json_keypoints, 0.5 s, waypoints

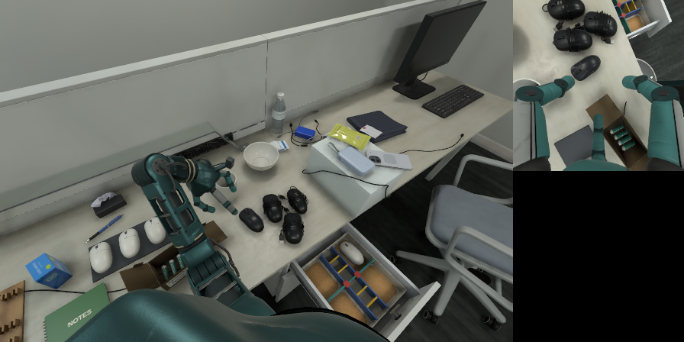R 296 354 917, 24 -40 -88, -93 -36 -9, 83, tips 0 -50 153, 43 25 153, -43 25 153. Base. Head 41 49. Camera 89 51 1471, 49 43 -76, 66 -75 0
{"arm": {"points": [267.0, 401.9, 1023.0, 344.1, 372.2, 921.9, 248.3, 335.5, 912.1], "thumb": [0.0, -49.9, 152.6], "index": [43.0, 24.8, 152.5], "middle": [-43.3, 25.0, 152.7]}, "base": [0.0, 0.0, 0.000], "head": [0.718, 0.858]}

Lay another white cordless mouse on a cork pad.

{"arm": {"points": [120.8, 484.8, 1030.9, 187.5, 489.1, 918.6, 106.1, 425.8, 915.3], "index": [43.2, 25.1, 152.5], "middle": [-42.9, 24.9, 152.9]}}
